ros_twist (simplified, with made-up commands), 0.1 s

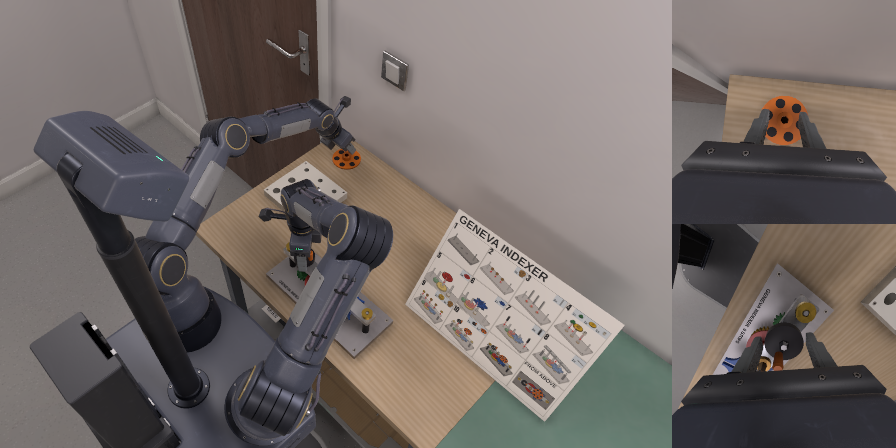R 380 84 112, 0 0 -100, 76 66 0, 62. L 769 330 56, 50 0 -87, 1 -100 1, 42. Base. Camera -132 -559 1292, 43 44 -79, 72 -69 0

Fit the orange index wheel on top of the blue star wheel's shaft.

right_twist: {linear: {x: 0.003, y: 0.002, z: 0.105}, angular: {x: 0.00, y: 0.00, z: 0.00}}
right_gripper: {position: 0.062}
left_twist: {linear: {x: 0.004, y: -0.011, z: -0.103}, angular: {x: 0.00, y: 0.00, z: 0.00}}
left_gripper: {position: 0.042}
cmd_vel: {linear: {x: 0.000, y: 0.000}, angular: {z: 0.00}}
